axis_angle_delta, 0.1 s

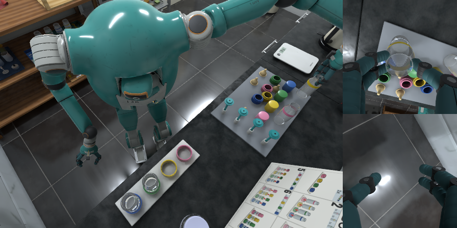R 149 -386 465, 35 -37 -86, -15 -93 34, 61, tips 0 -39 145, 12 39 146, -12 39 146. L 286 758 955, 1 0 -100, 66 -75 0, 32, tips 0 26 145, 12 -24 147, -12 -24 147. Base. Camera 576 -50 1536, -48 19 -86, 33 94 3

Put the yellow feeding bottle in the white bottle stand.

right position: 0.0 0.0 0.0; gripper: 6.1; thumb: 0.0 0.0 0.0; index: 0.0 0.0 0.0; middle: 0.0 0.0 0.0
left position: 0.7 -4.4 3.7; gripper: 1.8; thumb: 0.0 -1.3 -0.4; index: 0.0 1.1 -0.3; middle: 0.0 1.1 -0.3
base: 0.0 0.0 0.0
